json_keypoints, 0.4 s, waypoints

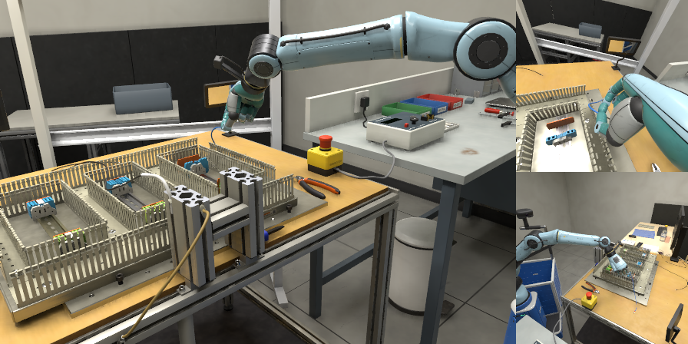R 532 829 132, -4 40 -91, 99 12 1, 0, tips 21 48 129, 24 62 130, 8 54 75, -12 51 67, -26 50 61. Camera -552 633 436, 93 9 -36, 9 -100 -3
{"arm": {"points": [536.9, 780.6, 242.0, 522.4, 827.7, 132.1, 542.2, 830.2, 132.4], "thumb": [21.3, 48.0, 128.9], "index": [23.6, 62.0, 130.4], "middle": [7.8, 53.7, 75.1], "ring": [-11.9, 51.1, 66.9], "little": [-25.9, 49.7, 60.8]}}

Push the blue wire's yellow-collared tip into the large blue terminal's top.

{"arm": {"points": [474.1, 836.0, 218.3, 473.7, 905.3, 119.9, 493.5, 902.7, 120.0], "thumb": [21.7, 57.4, 123.8], "index": [24.4, 53.1, 125.3], "middle": [7.8, 53.2, 75.8], "ring": [-12.1, 51.2, 67.1], "little": [-25.5, 49.6, 60.8]}}
